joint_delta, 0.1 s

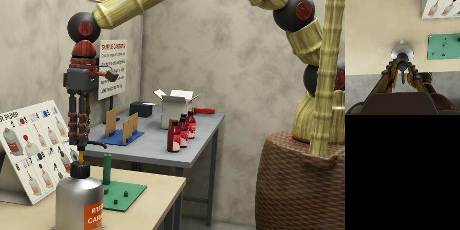R joints -51 35 19 68 0 58 28, 478 550 1012, 0 0 -100, 39 -92 0, 30. Torso joints 255. Camera -393 1386 1297, 56 -81 -18, -81 -58 6

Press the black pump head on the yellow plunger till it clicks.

R501504504501500493499490
